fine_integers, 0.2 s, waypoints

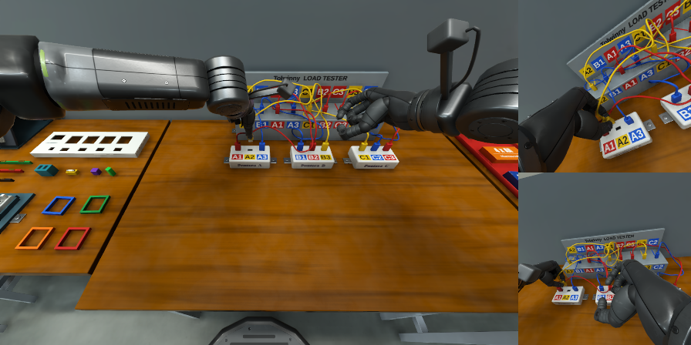R 532 -161 190, 17 69 -71, 97 -24 0, 15, tips 17 25 107, 17 68 107, 7 44 74, -10 40 66, -21 39 59. L 624 25 101, 9 -9 -99, -100 -5 -9, 0, tips 15 -37 125, 16 -56 126, 7 -45 63, -10 -43 56, -22 -42 51. Base. Head 0 36. Camera 197 -1 429, 65 0 -76, 0 -100 0
53214,-16073,18977,-19914,-15654,-8266,1540,1667,2520,10665,1721,6758,10732,668,4361,7370,-1004,4001,6602,-2118,3949,5928,62427,2500,10099,22631,-21670,1990,0,1509,-3748,12452,1597,-5619,12561,653,-4505,6260,-996,-4266,5602,-2195,-4215,5097,0,0,0,-2,6268

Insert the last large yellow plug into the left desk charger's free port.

53224,-16352,18996,-19912,-15746,-8196,1554,1661,2515,10666,1707,6760,10725,669,4363,7382,-1008,4013,6590,-2180,3951,5879,62437,2506,8968,22647,-21658,1946,0,1610,-5089,11995,1798,-4318,12068,646,-4518,6323,-1044,-4212,5659,-2160,-4223,5107,-9,2,-1,-30,6266
